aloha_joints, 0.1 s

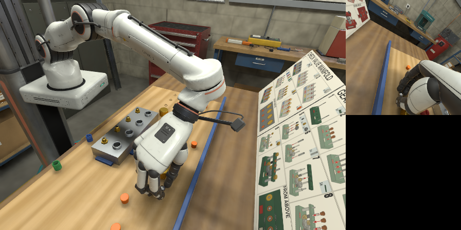R joints 27 61 44 -69 102 75, 648 -457 34, -1 -1 -100, -61 -80 1, 12, tips 21 49 177, 33 81 178, 9 82 178, -14 57 94, -30 56 85. Torso joints 514. Base. Camera 694 -723 454, -10 81 -58, 99 16 6
[0.476, 1.060, 0.772, -1.196, 1.772, 1.317, 0.09, 0.021, 0.049, 0.177, 0.033, 0.081, 0.178, 0.009, 0.082, 0.178, -0.014, 0.057, 0.094, -0.030, 0.056, 0.085, 0.514, 0.000, 0.000, 0.000]

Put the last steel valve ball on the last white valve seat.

[0.476, 1.061, 0.773, -1.196, 1.770, 1.319, 0.02, 0.021, 0.054, 0.177, 0.033, 0.075, 0.178, 0.009, 0.077, 0.178, -0.014, 0.057, 0.094, -0.030, 0.056, 0.084, 0.514, 0.000, 0.000, 0.000]
